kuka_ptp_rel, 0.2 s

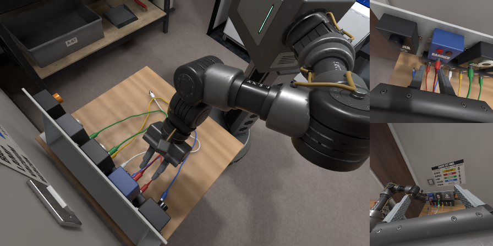R joints 115 40 -52 141 -61 -20 -23, 410 -44 544, 57 82 -7, 81 -58 -8, 110. L joints 119 49 -127 114 -75 -27 8, 571 448 163, 50 36 -79, 59 -81 0, 34. Torso joints 697. Base. Camera 592 605 699, -23 -45 -86, -96 23 14

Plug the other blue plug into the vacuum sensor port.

R: PTP_REL {A1 -0.34, A2 0.12, A3 0.04, A4 -0.17, A5 0.17, A6 0.03, A7 -0.43}
L: PTP_REL {A1 -2.58, A2 1.34, A3 -1.62, A4 2.24, A5 -1.30, A6 -3.92, A7 5.79}
